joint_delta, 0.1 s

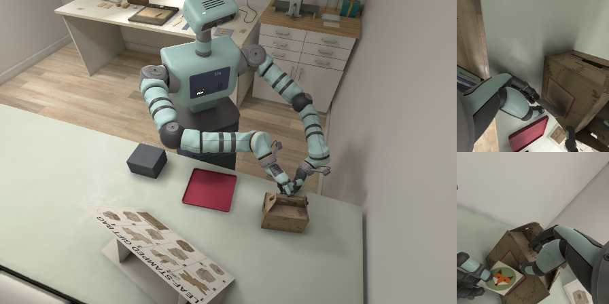R joints 92 27 -74 77 48 -76 109, 677 37 122, 39 14 -91, 92 -3 39, 34, tips 13 17 104, 18 63 105, 4 65 105. L joints 63 40 -48 61 136 -63 120, 644 75 51, 16 -98 12, -10 10 99, 14, tips 13 -26 104, 17 -52 106, 3 -53 105. Torso joints 212. Base. Camera 993 -359 872, -58 30 -76, 44 90 2

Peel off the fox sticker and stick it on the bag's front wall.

R493492488502464491514501t500498500i500501500m500498500 L512481504455509482485500t500501500i500499499m500500500 B500500500
